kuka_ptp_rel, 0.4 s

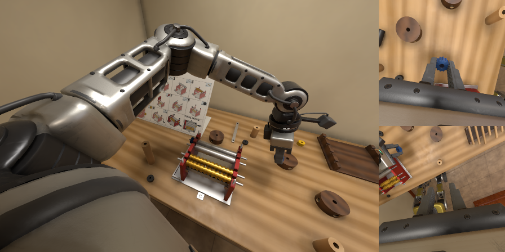R joints 143 46 -105 97 -51 109 -126, 360 -215 1266, 0 0 -100, 0 -100 0, 31. L joints 104 17 -113 88 -70 54 -19, 475 -18 973, 6 -31 -95, -99 -13 -1, 23. Torso joints 442. Base. Head 40 42. Camera 104 54 1322, 57 48 -67, 64 -77 0

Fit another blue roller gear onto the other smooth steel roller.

L: PTP_REL {A1 -2.99, A2 21.27, A3 5.39, A4 4.90, A5 8.45, A6 -4.27, A7 -0.67}
L: GRIP(0.1)
